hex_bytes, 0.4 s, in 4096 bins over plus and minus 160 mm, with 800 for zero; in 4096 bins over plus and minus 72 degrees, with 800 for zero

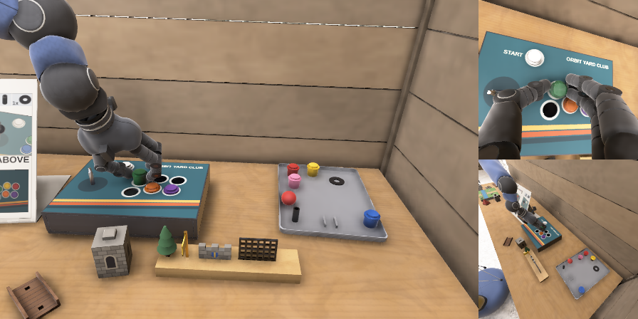R -213 356 612, 14 84 52, 98 -19 3, 27, tips 0 -25 177, 15 23 177, -15 26 178. Base. Camera 443, 1 47 88, 100 -3 0

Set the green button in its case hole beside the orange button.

800800800800800800C698007BA80680083480180083E803800800800
